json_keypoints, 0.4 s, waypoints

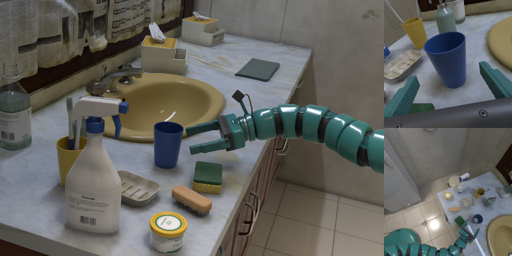R 526 -727 72, 90 -33 -29, -35 -94 0, 96. Camera 1041 210 573, -44 -80 -40, -89 43 10
{"arm": {"points": [418.1, -687.7, 106.9, 545.8, -672.9, 72.1, 505.9, -781.6, 71.8]}}

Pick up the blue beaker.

{"arm": {"points": [475.2, -710.4, 90.2, 601.3, -699.1, 54.7, 564.5, -800.6, 55.6]}}
